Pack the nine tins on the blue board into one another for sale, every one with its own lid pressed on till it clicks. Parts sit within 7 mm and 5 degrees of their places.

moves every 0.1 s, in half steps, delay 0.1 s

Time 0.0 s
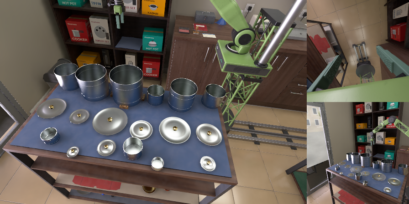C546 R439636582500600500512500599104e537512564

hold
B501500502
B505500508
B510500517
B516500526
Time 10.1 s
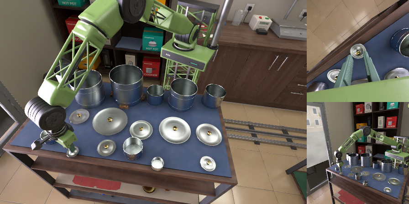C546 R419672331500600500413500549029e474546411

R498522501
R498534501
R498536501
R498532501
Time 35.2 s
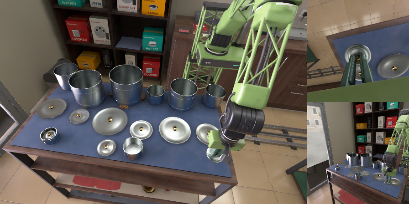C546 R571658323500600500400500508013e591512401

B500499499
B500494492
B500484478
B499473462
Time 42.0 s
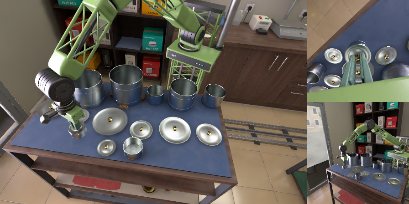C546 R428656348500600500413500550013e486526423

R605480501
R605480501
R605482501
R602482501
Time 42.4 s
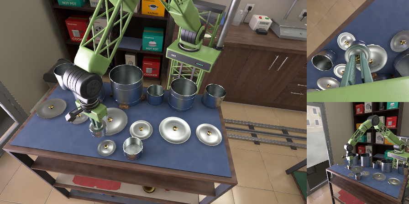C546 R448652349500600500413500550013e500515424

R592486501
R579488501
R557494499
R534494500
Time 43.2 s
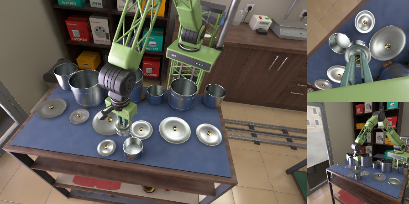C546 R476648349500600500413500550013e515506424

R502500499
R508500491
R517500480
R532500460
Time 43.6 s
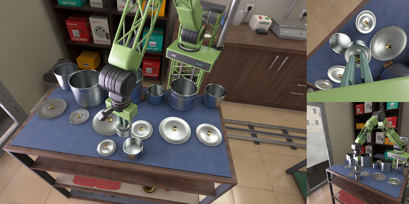C546 R477648347500600500413500550013e515506423

R542502447
R542506447
R533512459
R519524476
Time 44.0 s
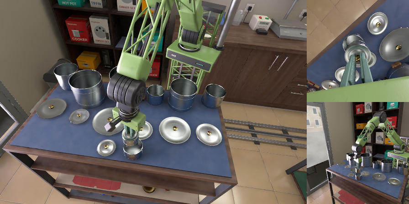C546 R485649337500600500413500550013e520510417

R506538492
R500542500
R500544500
R500552500
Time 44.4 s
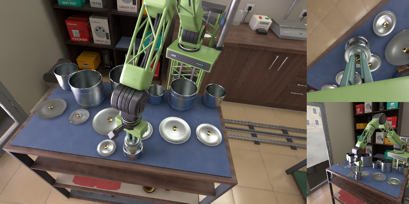C546 R486657335500600500413500550013e520514413

R498558501
R500546500
R500532500
R500522500
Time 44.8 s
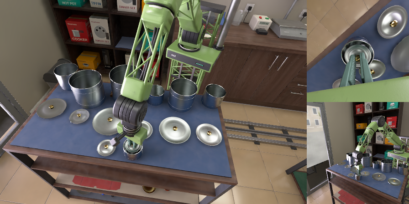C546 R487668335500600500413500550013e518521409

R500518500
R500510500
R500506500
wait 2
R500502500
R500500500500500500510
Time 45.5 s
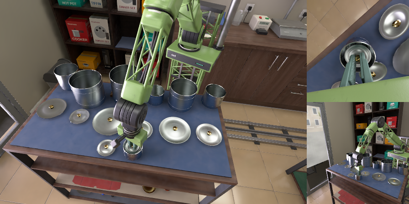C546 R486671335500600500413500550013e518523407

R500500500500500500507
hold
hold
R500500500
R500490500
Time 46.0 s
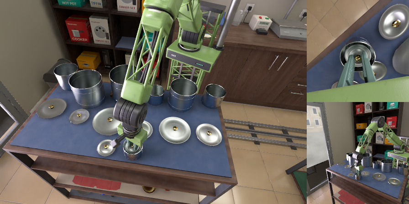C546 R486670335500600500413500550020e518522407

R498478501
R490460503
R476452502500500500511
R449462504
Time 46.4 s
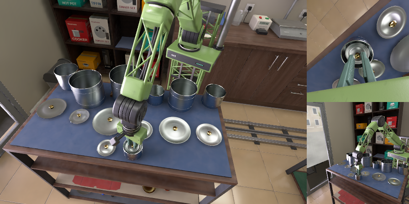C546 R486666335500600500413500550020e518520409

R423484507
R407506510
R402518511
R417534510
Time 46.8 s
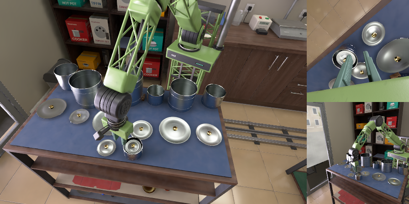C546 R470661337500600500413500550031e510520413

R437546506
R461542504
R480528501
R493512501
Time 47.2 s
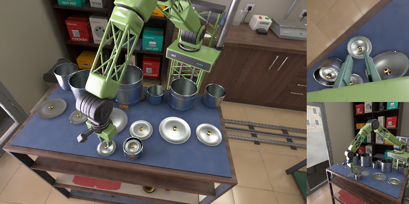C546 R456670338501600500413500550031e500528412

R497504500
hold
hold
hold
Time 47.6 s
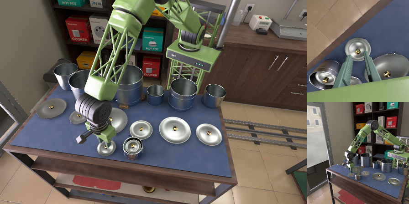C546 R455671338500600500413500550031e499530412

hold
hold
R502500499
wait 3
R498510501
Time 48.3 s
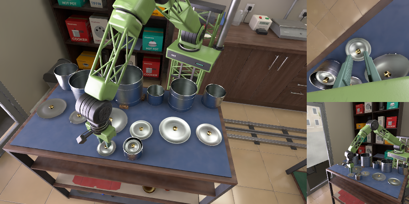C546 R455671338500600500413500550031e499530412

R498520501
R500532500
R500536500
R500534500
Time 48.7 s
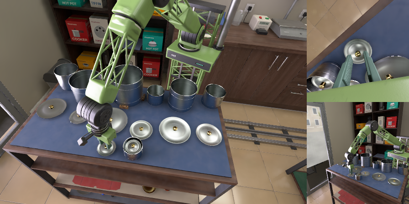C546 R455676338500600500413500550031e498532410

R500524500500500500485
R500512500
R500506500
hold
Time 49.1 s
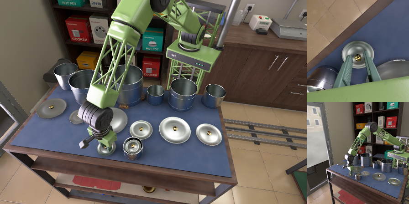C546 R455680338500600500413500550031e497535409

R500504500500500500472
hold
hold
hold
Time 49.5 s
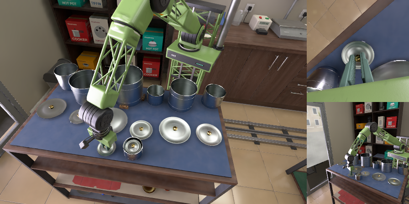C546 R455681338500600500413500550014e497536409

hold
hold
R500490500
R500474500
R501450502
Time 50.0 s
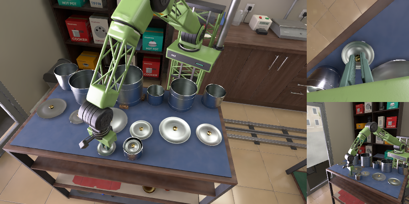C546 R455679338500600500413500550014e497535409

R506432500
R515424503
R528428505
R555446509
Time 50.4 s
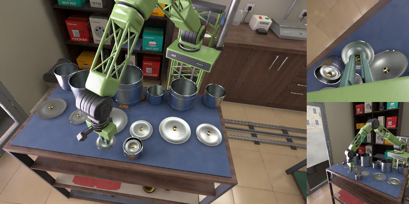C546 R458665339500600500413500550014e501526413

R578464513
R585482515
R575492515
R555498509
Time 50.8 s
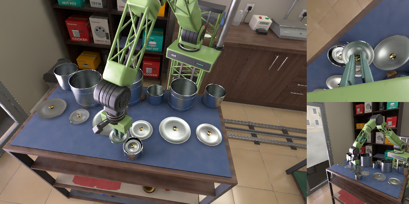C546 R474658342500600500413500550014e511516416

R534498506
R515500503
hold
hold
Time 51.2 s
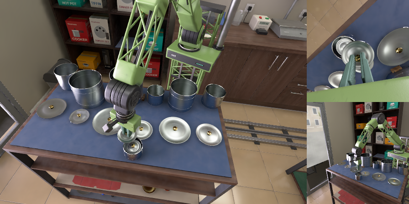C546 R480658343500600500413500550014e516513416

hold
R507498489
R516500479
R527504467
R530508462
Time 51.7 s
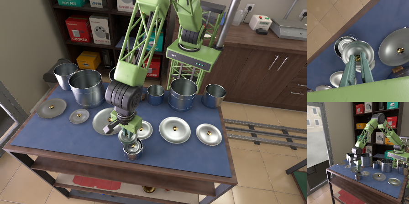C546 R482658341500600500413500550014e517514415

R522520471
R510530487
R500530497
R500526500
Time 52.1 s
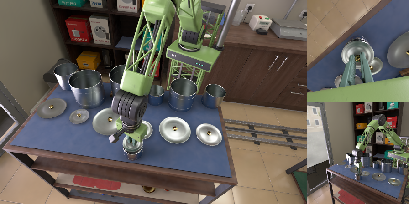C546 R486662335500600500413500550014e519518411

R500524500
R500524500
R500524500
R498530501
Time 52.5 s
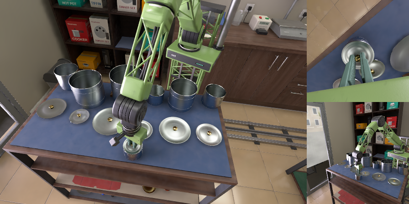C546 R486667335500600500413500550014e518520409

R498532501
hold
hold
R500520500
R500506500
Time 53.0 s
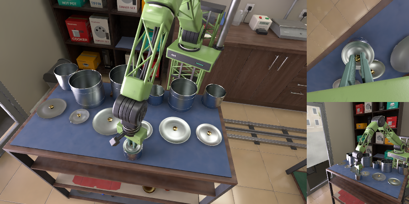C546 R486667335500600500413500550014e518521408

R498480501
R500450506
R506424523500504500500
R513424547500510500500
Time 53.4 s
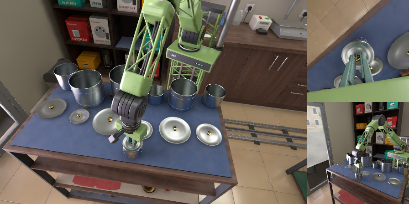C546 R486660336500600500413500550014e519518411

R518432568500514500500
R522442583500516500500
R525446589500518500500
R525448589502520499500
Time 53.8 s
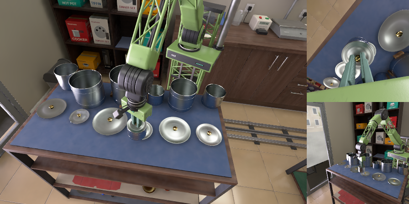C546 R490646351500600499419500559014e523502423

R526448590502518499500
R526448590502518499500
R526448590500518500500
R525450592500518500500
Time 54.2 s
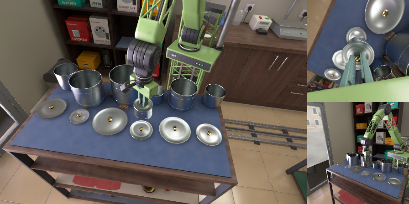C546 R496635371500600499429501570014e528487439

R525448592502518499500
R523448590502520499500
R525450589503518500500
R527454592501518502500
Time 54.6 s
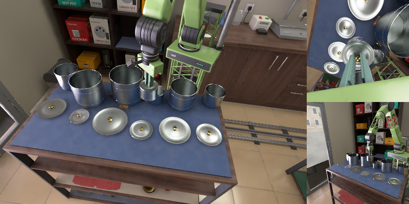C546 R501624390500600499439501579014e534475456

R527464595500520500500
R526476596502520499500
R521494584502518499500
R518512566500516500500
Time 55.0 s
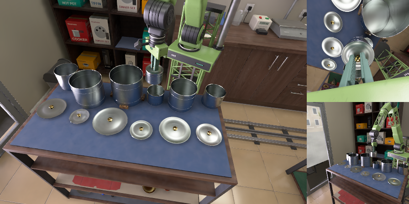C546 R507618411500600500451500587014e540465473

R511540541
R505562519502502499500
R501576504
R501574502
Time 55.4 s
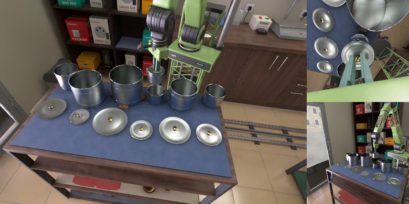C546 R509628419500600500456500590014e539465473

R500554500
R500534500
R501514502
R500502500
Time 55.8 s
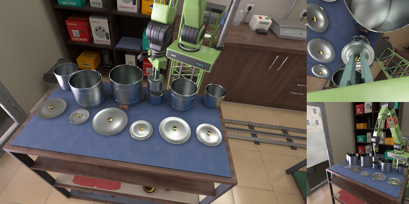C546 R509639419500600500456500590014e533471463

hold
hold
R507504505
R512512508
R511522509
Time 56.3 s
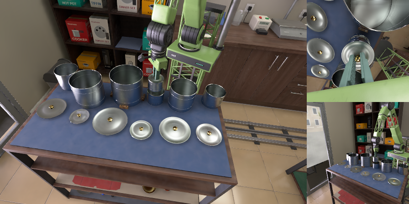C546 R510640419500600500456500590014e533472462

R507532505
R503536503
R500540500
R501550502
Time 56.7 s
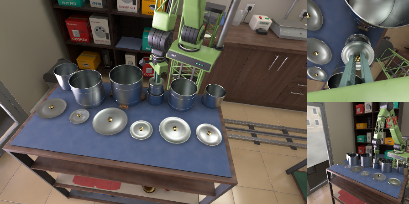C546 R511647420500600500456500590014e531475457

R500560500
R500560500
R500552500
R500538500
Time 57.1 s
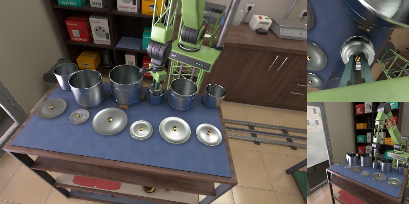C546 R511660420500600500456500590014e525483446

R500528500
R501520502
R500516500
R500508500
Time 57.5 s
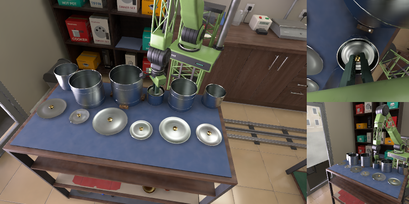C546 R511666420500600500456500590014e522489440

hold
hold
R500502500
R500500500500502500510
R500500500500502500507
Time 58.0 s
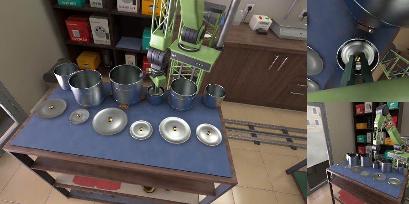C546 R511666420500600500456500590014e522489440

R500500500500500500500
hold
R500500500
R500490500
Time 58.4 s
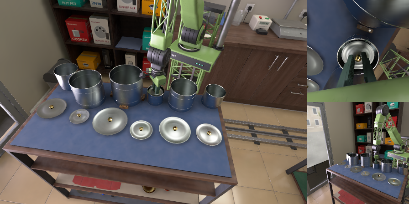C546 R511666420500600500457500590021e522489440

R500474500
R497444500
R494422500500500500511
R489404496500498500500
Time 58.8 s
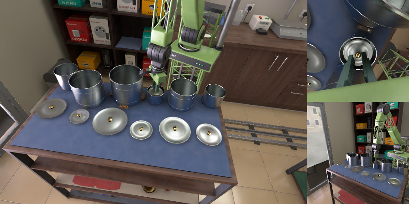C546 R511660420500600500457500590021e524484445

R479398491
R459410485500496500500
R437430477500494500500
R415462467500494500500
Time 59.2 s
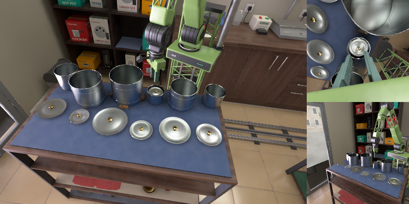C546 R506639418500600500455500589032e531472463

R403484462500492500500
R396498460500490500500
R396500460501492502500
R394500461501492502500
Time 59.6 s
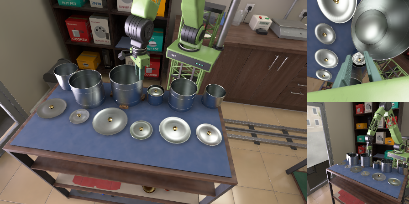C546 R486633411501600500449501586032e523474464

R396502460498490501500
R396504460498492501500
R397504461498492501500
R398516460500490500500
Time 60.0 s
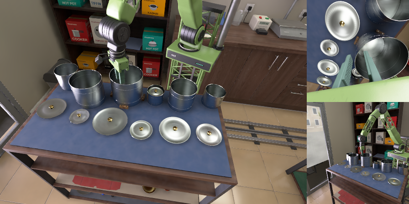C546 R463633402500600500444500583032e510481459

R401532463500492500500
R410554464500492503500
R419568469500492503500
R423576470498494501500
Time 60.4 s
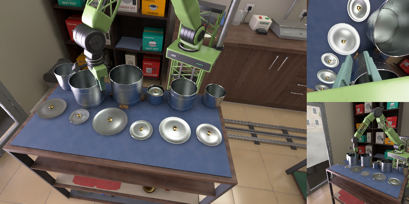C546 R442640394501600500439500579032e496493452

R423578470498494501500
R423576470498494501500
R427576469498494501500
R431572474498494501500
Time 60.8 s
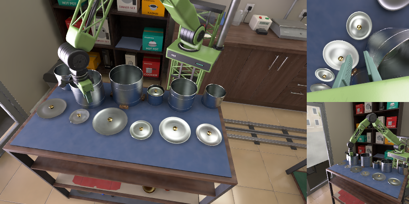C546 R425656387501600500435500576032e481510444

R440562478
R457542483501496502500
R475538489
R488538495
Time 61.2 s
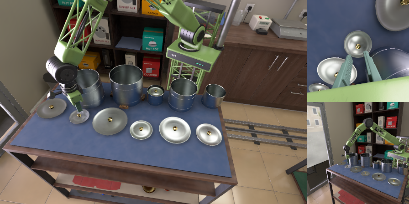C546 R412666382498600503433497574032e472523438

R497532500491498495500
hold
hold
R501536504
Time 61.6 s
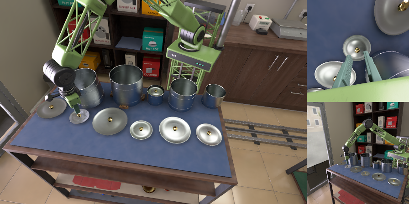C546 R410667382496600506432493573032e472525437

R499546508
R496562517
R491556521
R496534514
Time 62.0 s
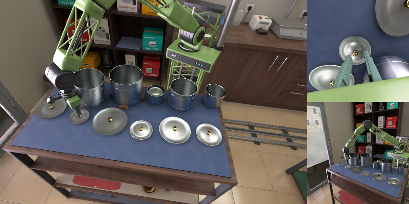C546 R409675384499600504432496573032e468529437

R500534503
R501540502
R501546502502500499487
R501550502
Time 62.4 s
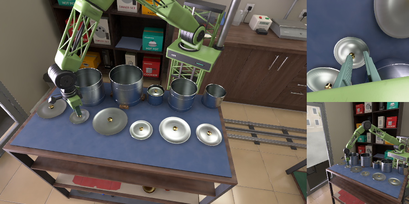C546 R408678386500600498432501573030e466530439

R500550503505500503473
R495548509
hold
hold
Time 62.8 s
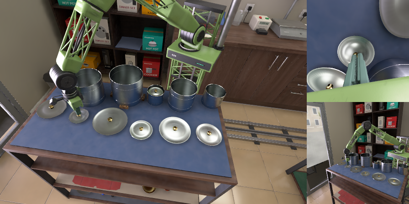C546 R409679385500600497432503573000e466530438

hold
hold
hold
hold
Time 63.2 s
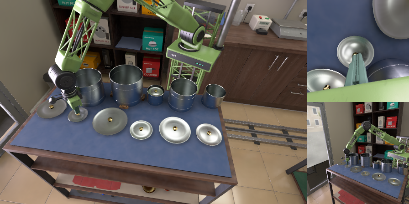C546 R408679386500600498432501573000e465530439

R506530498
R506516498
R503492500
R500470503502500499526
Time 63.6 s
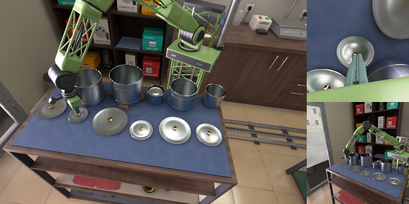C546 R408679386500600499432500573000e466530439

R492468509
R489484515
R492500509
R497500503
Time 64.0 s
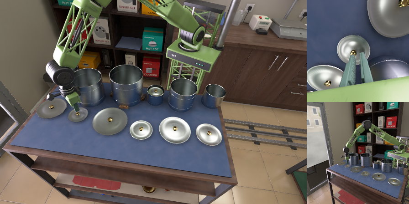C546 R406674388500600500432500573020e466527441

hold
hold
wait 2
R503500495
R508500488
